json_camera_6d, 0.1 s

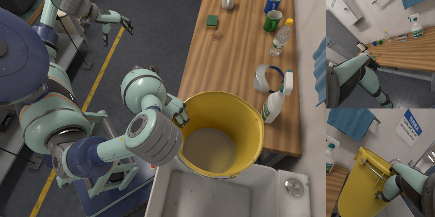R 74 38 760, 44 62 65, 66 26 -70, 3, tips 14 29 125, 20 45 124, 4 48 122, -13 51 121. L -183 -292 882, 10 49 87, -85 49 -18, 96, tips 15 12 123, 21 -106 124, 4 -106 125, -13 -107 122. Camera 1787, -10 -49 -87
{"right": {"position": [0.074, 0.038, 0.760], "rotation": [0.601, -0.741, 0.298, 0.664, 0.257, -0.702], "gripper": 0.003, "thumb": [0.014, 0.029, 0.125], "index": [0.020, 0.045, 0.124], "middle": [0.004, 0.048, 0.122], "ring": [-0.013, 0.051, 0.121]}, "left": {"position": [-0.183, -0.292, 0.882], "rotation": [0.513, 0.723, -0.463, -0.853, 0.490, -0.180], "gripper": 0.096, "thumb": [0.015, 0.012, 0.123], "index": [0.021, -0.106, 0.124], "middle": [0.004, -0.106, 0.125], "ring": [-0.013, -0.107, 0.122]}}

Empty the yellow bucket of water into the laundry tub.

{"right": {"position": [0.062, 0.063, 0.739], "rotation": [0.709, -0.661, 0.246, 0.561, 0.317, -0.765], "gripper": 0.000, "thumb": [0.019, 0.070, 0.107], "index": [0.018, 0.030, 0.116], "middle": [0.004, 0.047, 0.122], "ring": [-0.012, 0.048, 0.120]}, "left": {"position": [-0.184, -0.292, 0.882], "rotation": [0.512, 0.723, -0.464, -0.853, 0.490, -0.178], "gripper": 0.096, "thumb": [0.015, 0.012, 0.123], "index": [0.021, -0.106, 0.124], "middle": [0.004, -0.106, 0.125], "ring": [-0.013, -0.107, 0.122]}}
